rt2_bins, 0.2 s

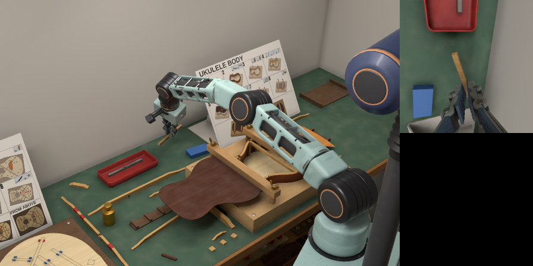R 735 -364 29, 22 -36 -91, 96 -8 26, 7. Base. Camera -154 1111 1216, 38 -73 -57, -88 -47 1

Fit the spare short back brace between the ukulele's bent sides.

0 128 128 129 128 128 128 255 128 128 128
